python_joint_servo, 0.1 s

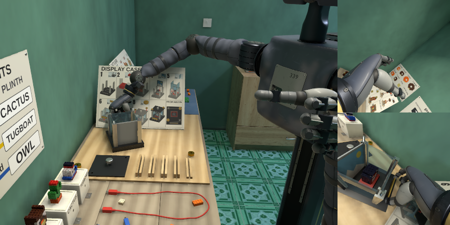R joints 94 78 -121 82 117 -26 -8, 537 -492 61, 0 25 -97, 100 -2 0, 44, tips 15 7 125, 16 87 125, 6 45 62, -10 42 56, -22 41 51. L joints 25 19 16 140 0 -65 95, 516 364 481, 95 -28 14, -25 -95 -22, 96, tips 15 12 123, 21 -106 124, 4 -106 125, -13 -107 122, -28 -104 102. Torso joints 693. Base. Camera 792 610 608, -37 -84 -40, -92 40 3
right.servo_j([1.633, 1.363, -2.118, 1.428, 2.044, -0.452, -0.142])
right.gripper.move(0.044)
right.move_thumb(0.015, 0.007, 0.125)
right.move_index(0.016, 0.087, 0.125)
right.move_middle(0.006, 0.045, 0.062)
right.move_ring(-0.010, 0.042, 0.056)
right.move_little(-0.022, 0.041, 0.051)
left.servo_j([0.434, 0.337, 0.281, 2.438, -0.007, -1.136, 1.662])
left.gripper.move(0.096)
left.move_thumb(0.015, 0.012, 0.123)
left.move_index(0.021, -0.106, 0.124)
left.move_middle(0.004, -0.106, 0.125)
left.move_ring(-0.013, -0.107, 0.122)
left.move_little(-0.028, -0.104, 0.102)
torso.move(0.693)
base.move(0.000, 0.000, 0.000)

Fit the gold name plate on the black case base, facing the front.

right.servo_j([1.610, 1.363, -2.103, 1.416, 2.091, -0.447, -0.175])
right.gripper.move(0.028)
right.move_thumb(0.015, 0.019, 0.124)
right.move_index(0.016, 0.075, 0.125)
right.move_ring(-0.011, 0.042, 0.056)
right.move_little(-0.021, 0.041, 0.051)
